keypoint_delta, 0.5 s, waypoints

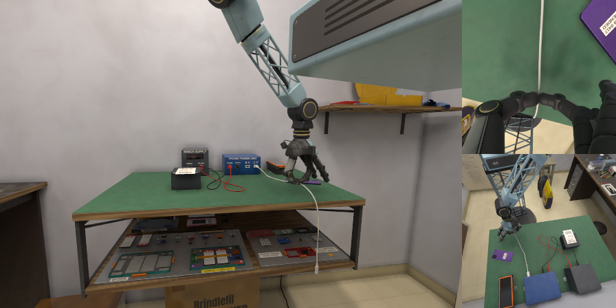R 267 210 789, 3 100 6, 90 -5 44, 0, tips 0 -12 159, 30 115 165, 0 8 162, -30 115 165. Camera 1076, 0 12 99, 100 -1 0

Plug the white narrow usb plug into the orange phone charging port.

R518496473499500500499500501t500505496i500485510m500491494r500486509
